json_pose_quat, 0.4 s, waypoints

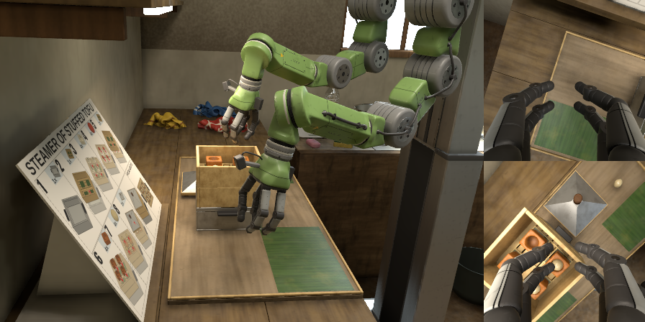R 513 -5 1014, 17 -16 -97, -70 -71 -1, 32, tips 18 -24 147, 18 24 147, -18 24 147, -18 -24 147. L 514 399 943, 28 9 -96, 29 -96 0, 31, tips 18 23 146, 18 -24 147, -18 -24 147, -18 24 147. Base. Camera 643 1201 1369, -11 -93 -34, -99 11 4
{"right": {"position": [0.513, -0.005, 1.014], "rotation": [0.043, 0.919, -0.377, 0.112], "gripper": 0.032, "thumb": [0.018, -0.024, 0.147], "index": [0.018, 0.024, 0.147], "middle": [-0.018, 0.024, 0.147], "ring": [-0.018, -0.024, 0.147]}, "left": {"position": [0.514, 0.399, 0.943], "rotation": [0.023, -0.978, -0.145, -0.147], "gripper": 0.031, "thumb": [0.018, 0.023, 0.146], "index": [0.018, -0.024, 0.147], "middle": [-0.018, -0.024, 0.147], "ring": [-0.018, 0.024, 0.147]}, "base": [0.000, 0.000, 0.000]}

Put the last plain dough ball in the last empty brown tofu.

{"right": {"position": [0.514, -0.153, 0.952], "rotation": [0.039, 0.921, -0.376, 0.091], "thumb": [0.018, -0.025, 0.147], "index": [0.018, 0.025, 0.146], "middle": [-0.018, 0.025, 0.147]}, "left": {"rotation": [0.024, -0.978, -0.145, -0.147]}}
